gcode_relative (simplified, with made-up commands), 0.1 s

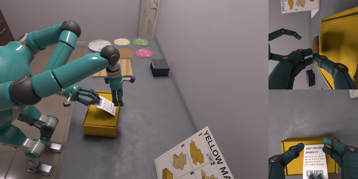R 681 -47 977, 18 0 -98, 6 -100 1, 41, tips 0 -30 145, 12 29 146, -12 29 146. L 568 -53 948, 94 4 -34, -34 0 -94, 0, tips 0 7 145, 12 -9 146, -12 -6 145. Base. Camera 758 -553 1537, -2 72 -69, 99 11 8

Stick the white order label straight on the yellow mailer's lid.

T1 G91 G1 X0.0 Y0.0 Z0.0 A0.0 B0.0 C0.0 S42.0
T2 G91 G1 X-1.1 Y-0.1 Z-6.1 A0.0 B0.2 C0.0 S0.0
T2 M100 (index) 0.0 1.2 0.4
T2 M100 (middle) 0.0 -1.4 1.2
